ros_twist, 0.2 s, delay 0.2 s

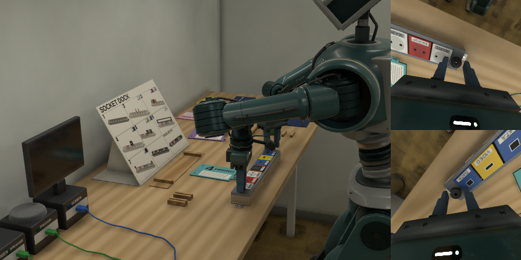R 345 -307 60, -1 0 -100, 53 85 -1, 36. L 346 66 63, 0 0 -100, -13 99 0, 36. Base. Camera -105 1514 757, 36 -87 -32, -93 -38 -2

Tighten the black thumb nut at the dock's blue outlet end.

right_twist: {linear: {x: 0.000, y: 0.002, z: -0.001}, angular: {x: 0.00, y: -0.01, z: 2.15}}
right_gripper: {position: 0.036}
left_twist: {linear: {x: 0.000, y: 0.001, z: 0.002}, angular: {x: 0.02, y: -0.04, z: 1.99}}
left_gripper: {position: 0.036}
cmd_vel: {linear: {x: 0.000, y: 0.000}, angular: {z: 0.00}}
